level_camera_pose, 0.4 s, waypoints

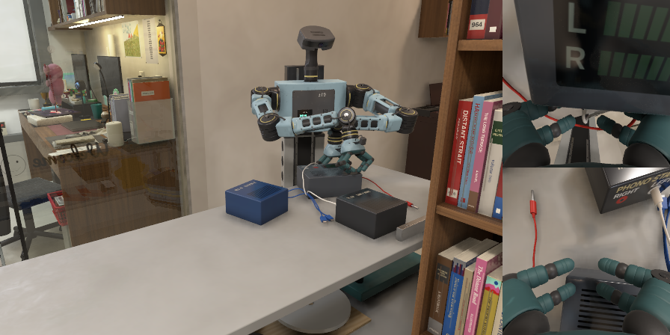R 383 471 1385, 12 91 -39, -96 0 -29, 26, tips 19 -21 109, 19 21 109, -19 21 109, -19 -22 109. L 339 533 1585, 0 100 0, -97 0 -26, 25, tips 19 20 109, 19 -21 109, -19 -21 109, -19 22 109. Base. Camera 559, -1 30 95, 100 2 0
R596618596512591461404500471026t500500500i500500500m500500500r500500500 L585633646500600500403500474025t500500500i500500500m500500500r500500500 B500500500

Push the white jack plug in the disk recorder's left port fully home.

R596620596512591460404500471026m500503503r500497504 L585634646500600500403500474025i500499500
